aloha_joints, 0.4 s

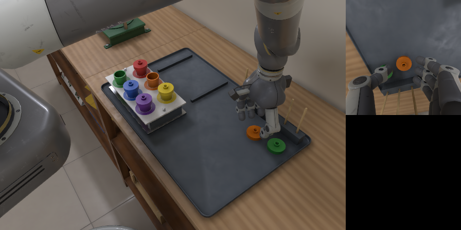R joints 47 68 36 89 -67 49 -52, 607 -221 61, 0 0 -100, 59 81 0, 57, tips 0 -41 176, 30 39 178, 0 39 178, -30 39 178. Torso joints 936. Camera 50 -412 690, 50 47 -73, 63 -77 -6
[0.822, 1.189, 0.621, 1.550, -1.174, 0.851, -0.916, 0.37, 0.000, -0.041, 0.176, 0.030, 0.039, 0.178, 0.000, 0.039, 0.178, -0.030, 0.039, 0.178, 0.936]

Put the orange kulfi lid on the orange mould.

[0.814, 1.248, 0.614, 1.520, -1.216, 0.831, -0.885, 0.38, 0.000, -0.042, 0.176, 0.030, 0.039, 0.178, 0.000, 0.039, 0.178, -0.030, 0.039, 0.178, 0.936]
